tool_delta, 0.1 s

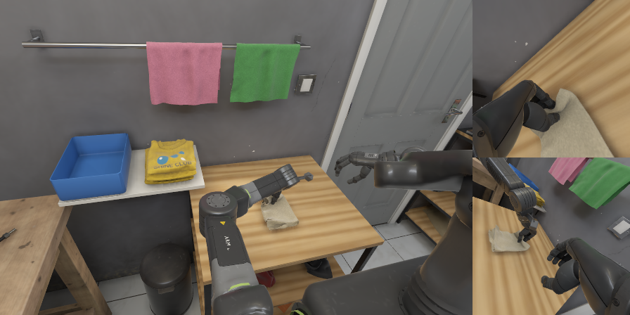R 431 551 687, -29 94 17, -81 -34 48, 34, tips 15 22 124, 21 72 126, 4 71 125, -13 72 122, -27 74 109. L 190 715 721, 1 100 -5, 25 -5 -97, 1, tips 16 -33 125, 22 -50 125, 2 -47 126, -13 -47 122, -28 -49 109. Base. Camera 731, 4 58 81, 100 -6 0

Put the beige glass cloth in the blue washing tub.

R500500500500500500501t500499500i500500500m500501500r500500500l500500500 L500501500500500500499t503468486i497516493m503509495r500500500l500500500 B500500500
